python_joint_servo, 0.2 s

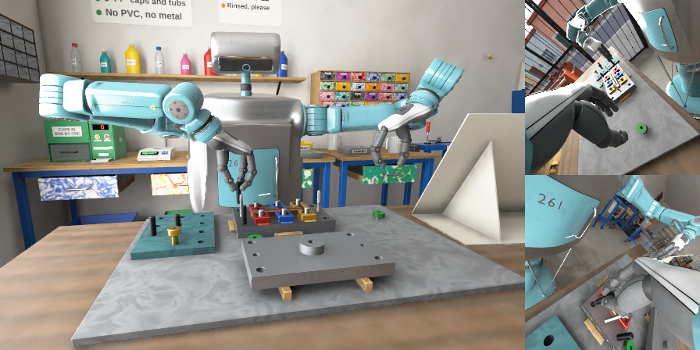R joints 114 44 -98 119 124 -53 -40, 378 -58 981, -3 7 -100, -25 96 7, 2, tips 15 36 124, 24 51 125, 6 55 125. L joints 107 75 -78 105 126 -84 -51, 429 306 1035, 0 0 -100, -8 100 0, 41, tips 15 -18 124, 23 -74 126, 7 -74 125. Torso joints 232. Base. Camera 1033 -118 1136, -96 18 -19, 18 98 0
right.servo_j([1.994, 0.760, -1.705, 2.073, 2.170, -0.921, -0.691])
right.gripper.move(0.002)
right.move_thumb(0.015, 0.036, 0.124)
right.move_index(0.024, 0.051, 0.125)
right.move_middle(0.006, 0.055, 0.125)
left.servo_j([1.874, 1.310, -1.367, 1.833, 2.198, -1.459, -0.895])
left.gripper.move(0.041)
left.move_thumb(0.015, -0.018, 0.124)
left.move_index(0.023, -0.074, 0.126)
left.move_middle(0.007, -0.074, 0.125)
torso.move(0.232)
base.move(0.000, 0.000, 0.000)

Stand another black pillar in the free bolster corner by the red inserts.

right.servo_j([1.991, 0.750, -1.714, 2.073, 2.157, -0.918, -0.681])
right.gripper.move(0.000)
right.move_thumb(0.016, 0.046, 0.121)
right.move_index(0.022, 0.047, 0.123)
right.move_middle(0.006, 0.051, 0.123)
